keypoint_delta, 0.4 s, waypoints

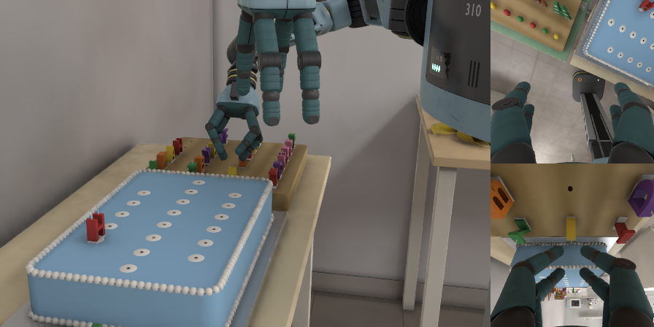R -23 353 1145, -12 81 -58, 98 0 -21, 22, tips 18 -19 131, 19 19 131, -19 19 131, -19 -19 131. L 30 129 610, 0 100 0, -20 0 98, 112, tips 19 66 131, 19 -66 131, -19 -66 131, -19 66 131. Base. Camera 1314, 0 31 95, 100 -1 0

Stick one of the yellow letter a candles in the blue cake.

R498518499504501500495501501t500500500i500500500m500500500r500500500 L500500500500500500500500500 B500500500
